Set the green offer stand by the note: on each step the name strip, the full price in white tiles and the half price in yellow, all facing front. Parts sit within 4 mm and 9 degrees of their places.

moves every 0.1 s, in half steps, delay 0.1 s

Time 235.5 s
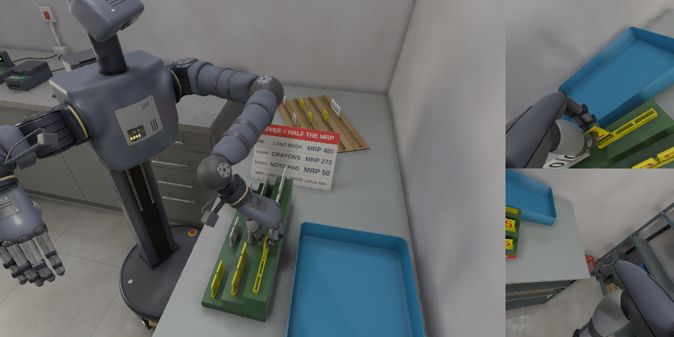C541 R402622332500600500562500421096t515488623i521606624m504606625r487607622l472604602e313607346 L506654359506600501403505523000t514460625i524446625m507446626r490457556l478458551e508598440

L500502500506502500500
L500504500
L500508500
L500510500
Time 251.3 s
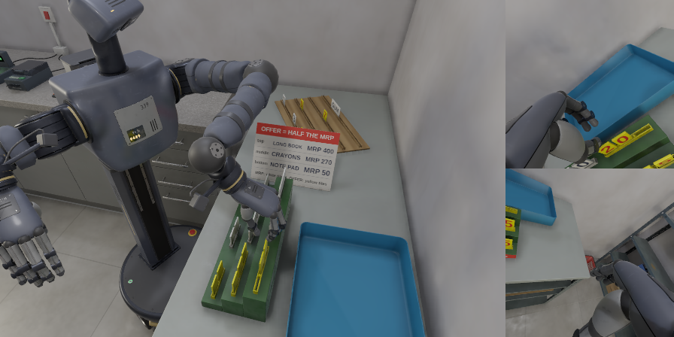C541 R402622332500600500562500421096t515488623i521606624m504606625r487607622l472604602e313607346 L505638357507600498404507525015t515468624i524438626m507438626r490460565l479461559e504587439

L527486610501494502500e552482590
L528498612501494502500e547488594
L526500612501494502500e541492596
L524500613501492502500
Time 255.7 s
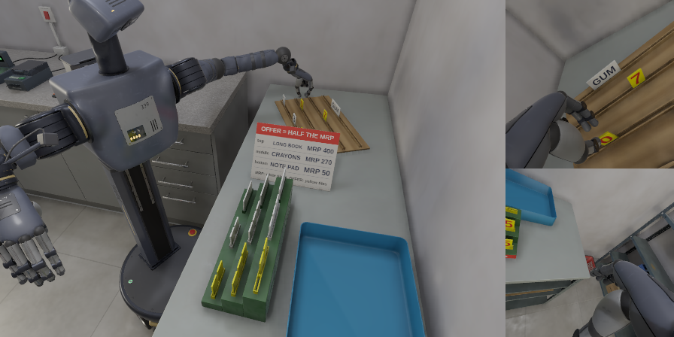C541 R402622332500600500562500421096t515488623i521606624m504606625r487607622l472604602e313607346 L558675587502600501402502482015t515468624i524438626m507438626r490460566l479461559e456634568

L502538499
L500544500
L499538498t500496500i500505500m500505500
L499526498t500495500i500506500m500506500
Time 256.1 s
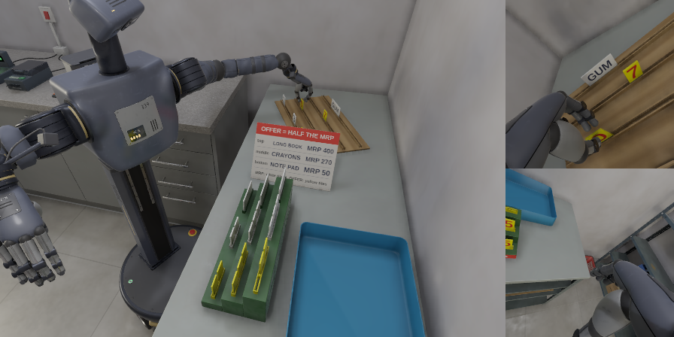C541 R402622332500600500562500421096t515488623i521606624m504606625r487607622l472604602e313607346 L558682587501600501402502482015t515468624i524438626m507438626r490460566l479461559e456636568

Lt500495500i500506500m500506500
L500502500t500496500i500506500m500506500
Lt500496500i500506500m500506500
hold
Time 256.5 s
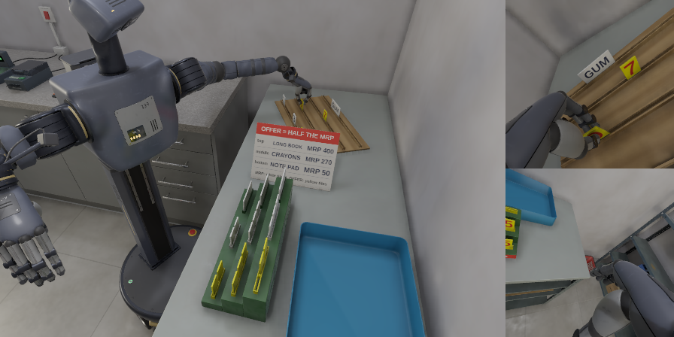C541 R402622332500600500562500421096t515488623i521606624m504606625r487607622l472604602e313607346 L558685587502600501402502482002t515463625i524446626m507446626r490460566l479461559e455637567

Lt501494498i499503498m499502498
Lt501488495i498505497m499504496r500500497l500500498
Lt502484494i498506497m499506496l501500497
L500502500t502486495r500500497
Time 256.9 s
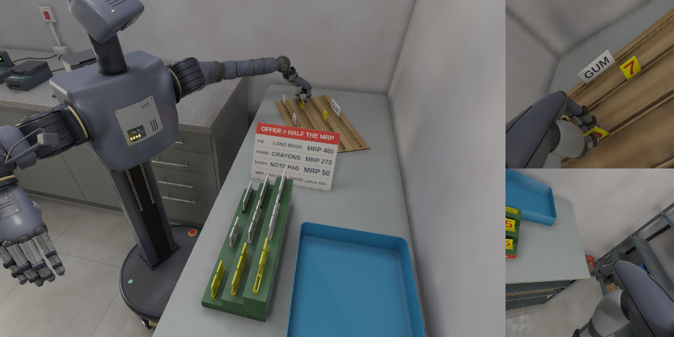C541 R402622332500600500562500421096t515488623i521606624m504606625r487607622l472604602e313607346 L558685587502600501402502482000t515461624i524447626m506447625r490460564l478461558e455637568

Li498508497r500500497l501499497
Lr500500497
Lr500500497l500500498
Lr500499497l500500498
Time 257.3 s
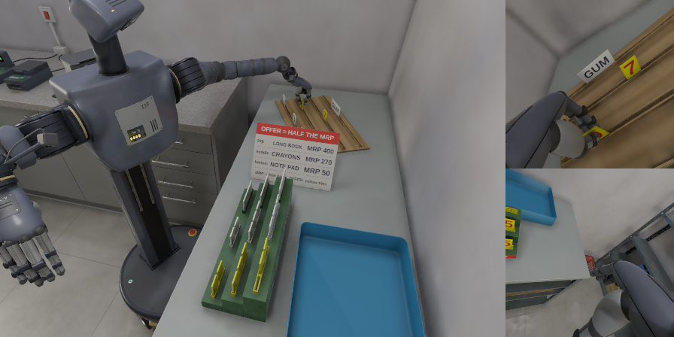C541 R402622332500600500562500421096t515488623i521606624m504606625r487607622l472604602e313607346 L558685587502600501402502482000t515461624i523447626m506447625r490460561l479460555e456637567

hold
L500490500r500499498l500499498
L502472499
L500446494e500490503
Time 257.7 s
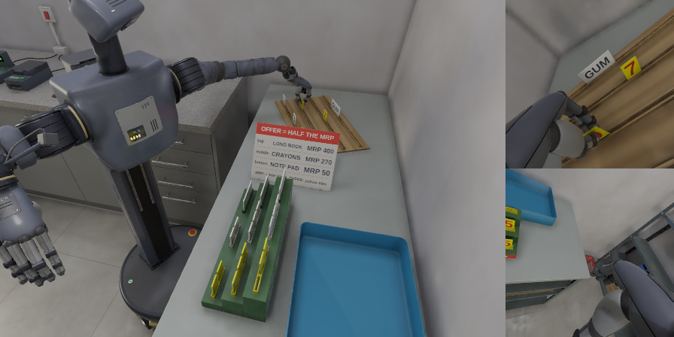C541 R402622332500600500562500421096t515488623i521606624m504606625r487607622l472604602e313607346 L558684587502600501402502482000t515461624i523447626m506447625r490459558l478460552e455637568

L497422487t501487495r500499499l500499499
L493410470499502498500
L488410448500506500500
L484424428500506500500r499499499
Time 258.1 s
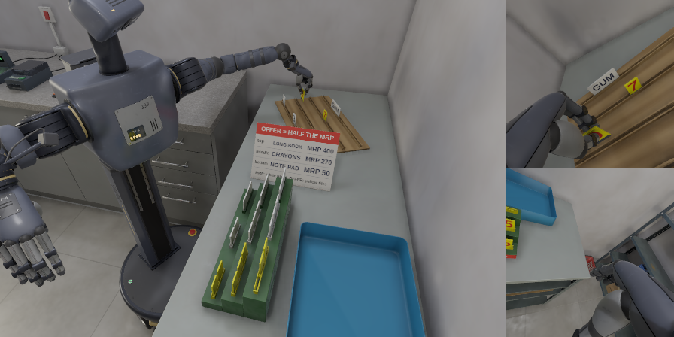C541 R402622332500600500562500421096t515488623i521606624m504606625r487607622l472604602e313607346 L557667582503600501402503483000t515461624i523447626m506447625r490458557l478458551e455633569

L480444410500504500500e487494503
L476460400498504501500e490502501
L476466397498506501500e493500501
L477468394e500494503
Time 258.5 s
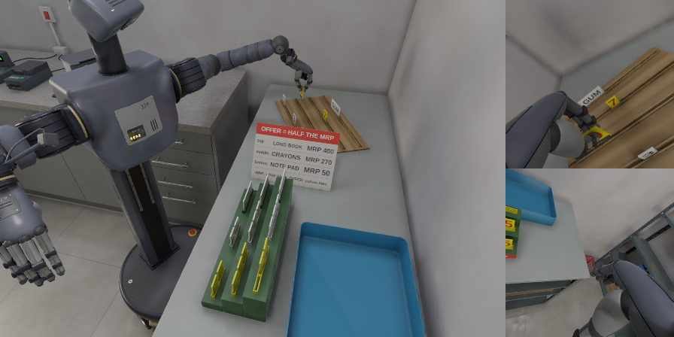C541 R402622332500600500562500421096t515488623i521606624m504606625r487607622l472604602e313607346 L553656563503600501401503486000t515461624i523447626m506447625r490458556l478458551e452631570

L477468394500504500500e507494502
L477470394500506500500e514492501
L477470394497506500500e523490499
L477470394498506501500e531490500
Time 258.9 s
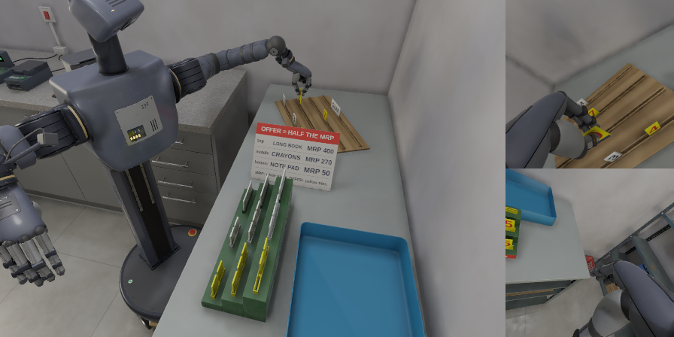C541 R402622332500600500562500421096t515488623i521606624m504606625r487607622l472604602e313607346 L548649541503600501401503490000t515461624i523447626m506447625r490458556l478458551e453629570

L477470394498506501500e543486498
L477472394e551480496
L475474393500504500500e560476491
L475474393500506500500e571474485
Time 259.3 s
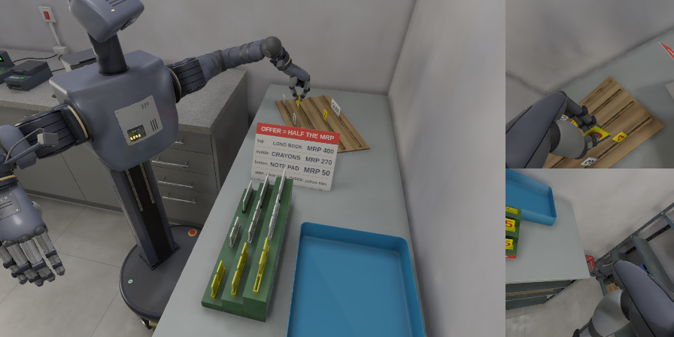C541 R402622332500600500562500421096t515488623i521606624m504606625r487607622l472604602e313607346 L542643518503600500400503493000t515461624i523447626m506447625r490458556l478458551e461626570

L475474393498506501500e580466480
L477476394498506501500e588462471
L477476394500506500500e591460465
L475476393
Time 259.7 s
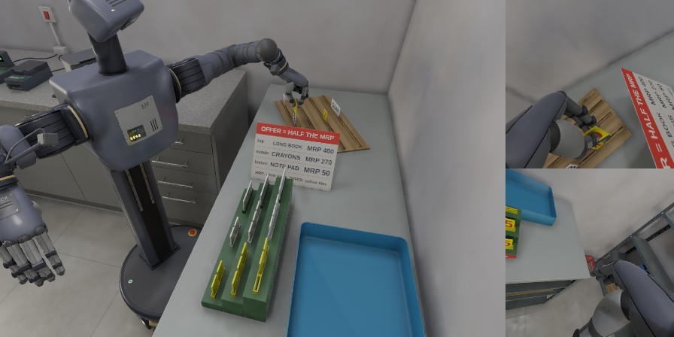C541 R402622332500600500562500421096t515488623i521606624m504606625r487607622l472604602e313607346 L537637495503600500400503497000t515461624i523447626m506447625r490458556l478458551e478619565

L474478391500504500500
L475480393500506500500
L475480393498506501500
L475482393498506501500
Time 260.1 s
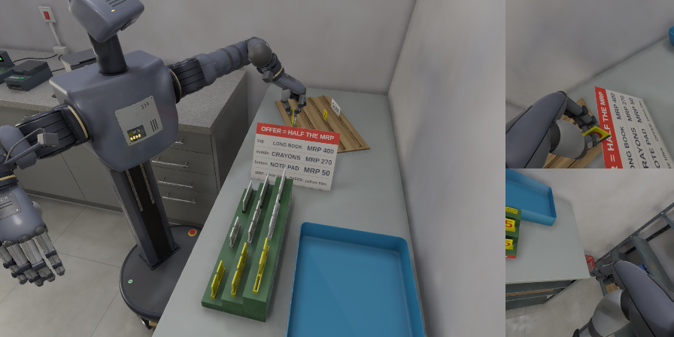C541 R402622332500600500562500421096t515488623i521606624m504606625r487607622l472604602e313607346 L531633472504600500400504501000t515461624i523447626m506447625r490458556l478458551e498608553

L474482391e577444399
L474484391499504498500e565440394
L474484391499506498500
L475484393500506500500
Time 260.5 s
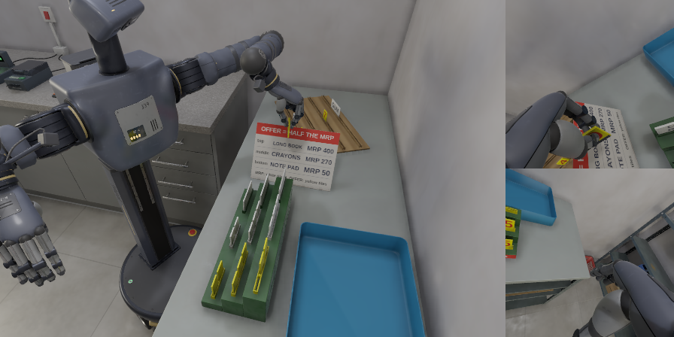C541 R402622332500600500562500421096t515488623i521606624m504606625r487607622l472604602e313607346 L526629449504600500400504504000t515461624i523447626m506447625r490458556l478458551e515596532

L475486393500506500500
L476490390e520452384
L474492391499504498500e506446386
L474490391499506498500e498454392
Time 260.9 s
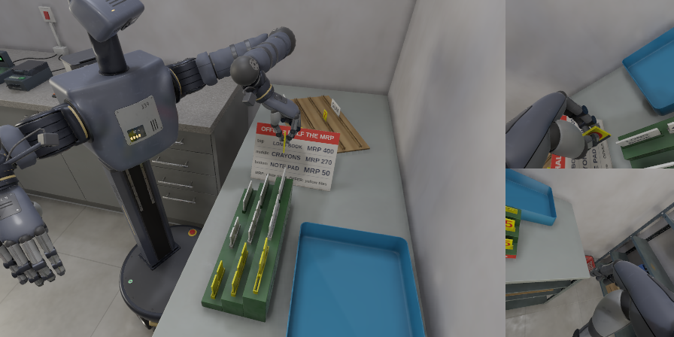C541 R402622332500600500562500421096t515488623i521606624m504606625r487607622l472604602e313607346 L521627426504600500400504507000t515461624i523447626m506447625r490458556l478458551e522586506

L474490391498506501500e488454395
L474494391498506501500e481460396
L475494393499504498500e478474396
L475498393499504498500e476490397
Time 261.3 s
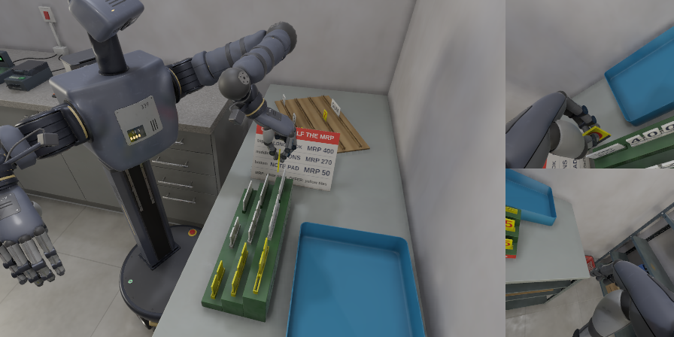C541 R402622332500600500562500421096t515488623i521606624m504606625r487607622l472604602e313607346 L515625403504600500401504511000t515461624i523447626m506447625r490458556l478458551e520576483

L474498391499506498500e473496403
L474500391499506498500e467502402
L474500391497506500500e462504404
L474502391497506500500e456508407
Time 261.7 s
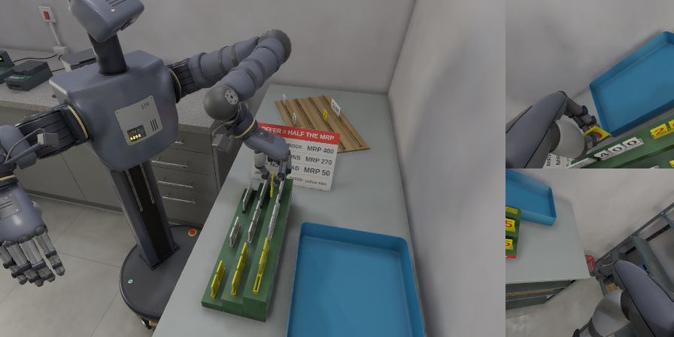C541 R402622332500600500562500421096t515488623i521606624m504606625r487607622l472604602e313607346 L509625379505600500401505515000t515461624i523447626m506447625r490458556l478458551e513575461

L475502393499504498500e447510409
L475506393499504498500
L477510391499506498500e441536411
L477530401499506498500e448558419
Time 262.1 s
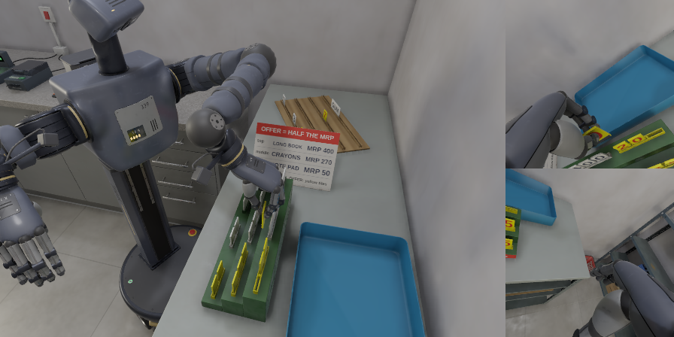C541 R402622332500600500562500421096t515488623i521606624m504606625r487607622l472604602e313607346 L504626356505600499402505518000t515461624i523447626m506447625r490458556l478458551e502577441

L483560420499506498500e459574433
L489586444e474576457
L495600465497504500500e490580472
L499596483497504500500e501574486
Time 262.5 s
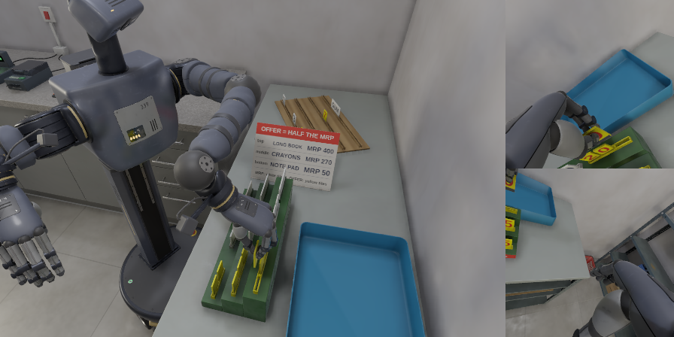C541 R402622332500600500562500421096t515488623i521606624m504606625r487607622l472604602e313607346 L500640340505600499402505521000t515461624i523447626m506447625r490458556l478458551e492591426

L500580494e505564493
L500552500499502498500e506544500
L500524500e503528500
Le501508502
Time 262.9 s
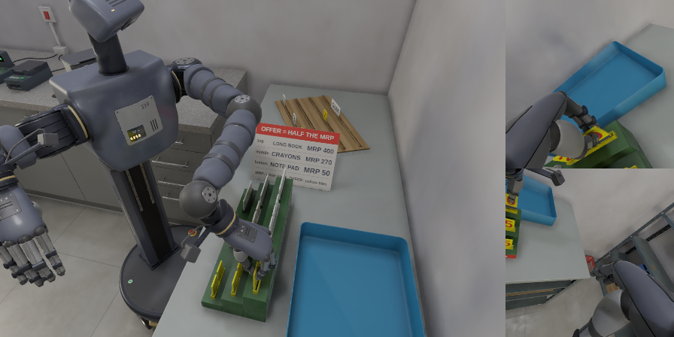C541 R402622332500600500562500421096t515488623i521606624m504606625r487607622l472604602e313607346 L500654339506600498403506523000t515461624i523447626m506447625r490458556l478458551e493604424

L501500502
hold
hold
L504500499500498497500
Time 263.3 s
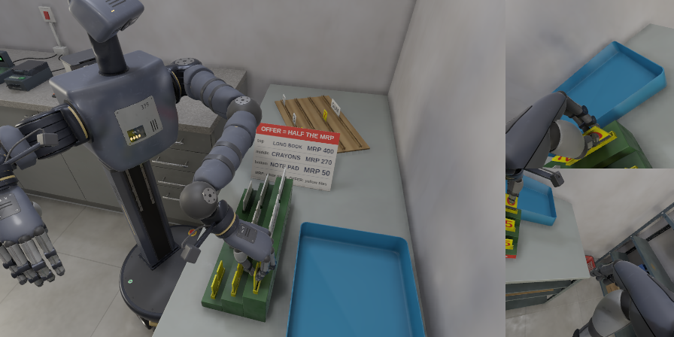C541 R402622332500600500562500421096t515488623i521606624m504606625r487607622l472604602e313607346 L500654339506600498403506524000t515461624i523447626m506447625r490458556l478458551e493605425

L504502499
L503504500
L500508500
L500510500
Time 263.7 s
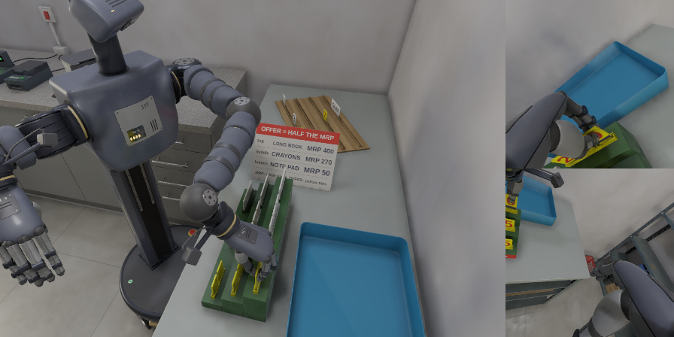C541 R402622332500600500562500421096t515488623i521606624m504606625r487607622l472604602e313607346 L501655339507600499403507523000t515461624i523447626m506447625r490458556l478458551e492606424

L498510501
L500510500
L500512500
L500512500
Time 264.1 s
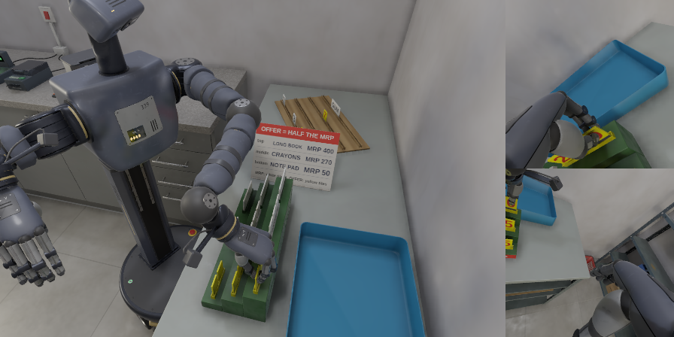C541 R402622332500600500562500421096t515488623i521606624m504606625r487607622l472604602e313607346 L501657339507600498403507523000t515461624i523447626m506447625r490458556l478458551e492607424

hold
hold
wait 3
L500498503
hold
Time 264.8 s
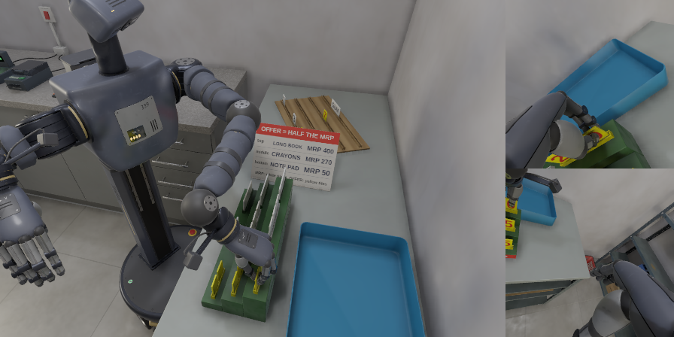C541 R402622332500600500562500421096t515488623i521606624m504606625r487607622l472604602e313607346 L500659339507600499403507523000t515461624i523447626m506447625r490458556l478458551e492608424

hold
hold
L500504500t500494498i499504499m500503499
L500506500t500501500i500501500m500501500
Lt500501500i500498500m500499500
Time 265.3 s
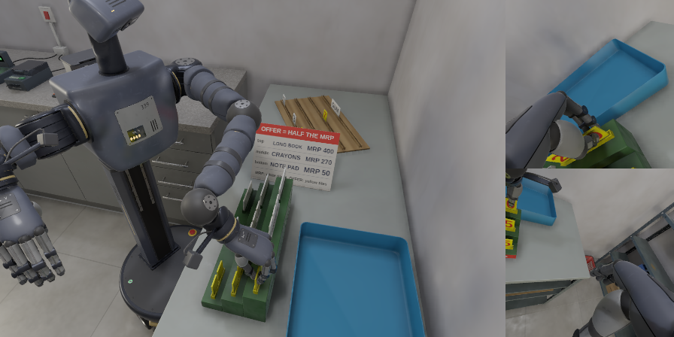C541 R402622332500600500562500421096t515488623i521606624m504606625r487607622l472604602e313607346 L500659339507600498403507523000t514461624i523447626m506446625r490458556l478458551e492608424

Lt500502500i500497500m500497500
Lt500503500i500495500m500496500
Lt500506500i500492500m500493500r500501502l500501501
Lt501504500i500494500r501503503l500500503
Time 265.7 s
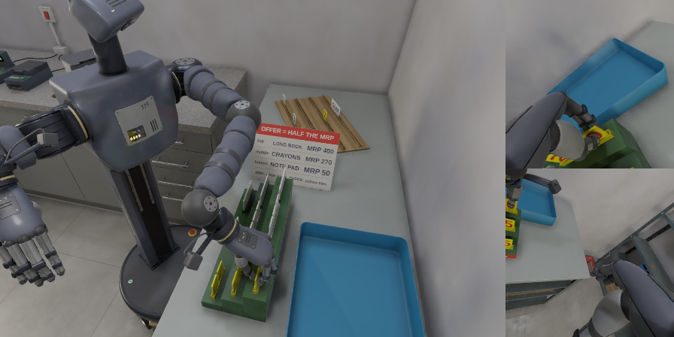C541 R402622332500600500562500421096t515488623i521606624m504606625r487607622l472604602e313607346 L500659339507600499403507523005t514464624i523444626m506444626r490458556l478458551e492608424

L500496500r500501506l500501503
L500478500r500501504l501503504
L498454501r500500503l501502504
L490430503r500500502l501501503
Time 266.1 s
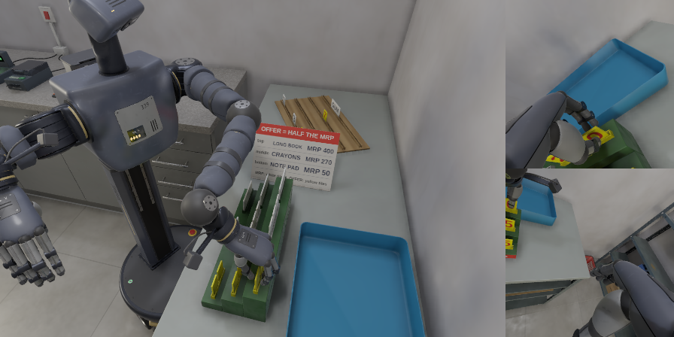C541 R402622332500600500562500421096t515488623i521606624m504606625r487607622l472604602e313607346 L500658339507600499403507523015t515468624i523438626m506438626r490460561l478460555e492607424

L478414505r500500502e494450500
L453424513r500500502l500500502
L432442518r500500502
L430462517r500500502
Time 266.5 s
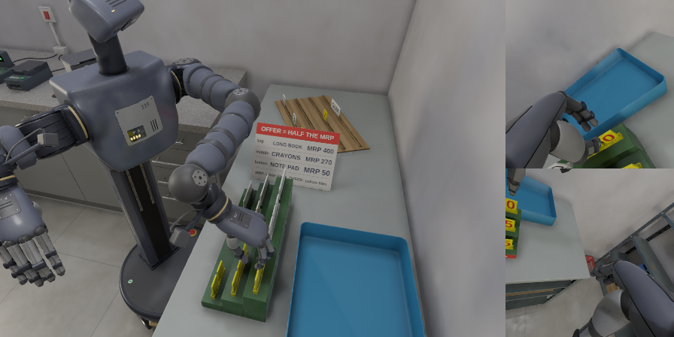C541 R402622332500600500562500421096t515488623i521606624m504606625r487607622l472604602e313607346 L495642340507600498403507523015t515468624i523438626m506438626r490460564l479461558e492598424

L443474513e486472496
L469488510
hold
L500500500
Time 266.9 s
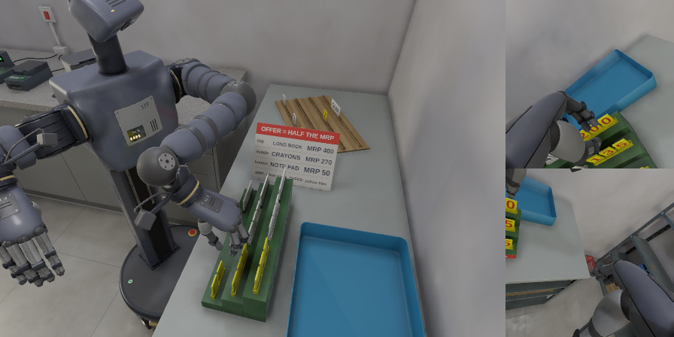C541 R402622332500600500562500421096t515488623i521606624m504606625r487607622l472604602e313607346 L484636343507600498403508523015t515468624i523438626m506438626r490460566l478461559e489594424

hold
hold
hold
hold
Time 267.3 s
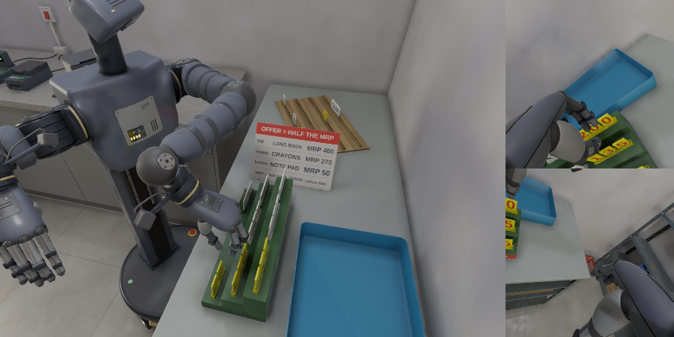C541 R402622332500600500562500421096t515488623i521606624m504606625r487607622l472604602e313607346 L484636343507600499403507523015t515468624i523438626m506438626r490460566l478461559e489594423

hold
hold
hold
hold
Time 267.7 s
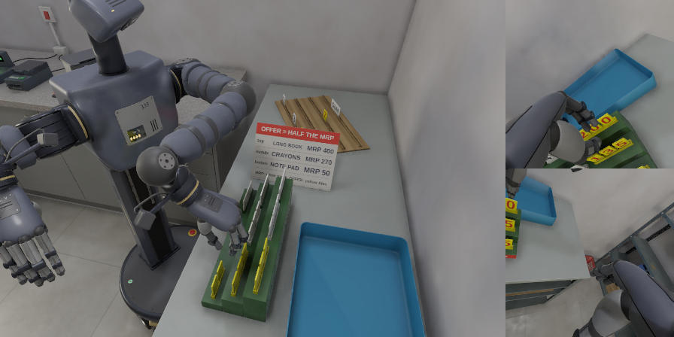C541 R402622332500600500562500421096t515488623i521606624m504606625r487607622l472604602e313607346 L484636343507600499403507523015t515468624i523438626m506438626r490460566l478461559e489594423

hold
hold
hold
hold
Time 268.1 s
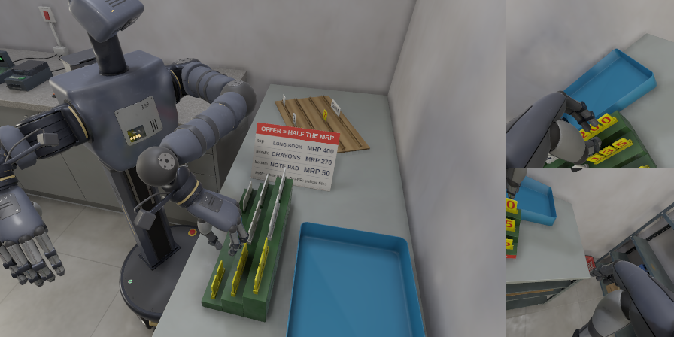C541 R402622332500600500562500421096t515488623i521606624m504606625r487607622l472604602e313607346 L484636343507600499403507523015t515468624i523438626m506438626r490460566l478461559e489594423

done
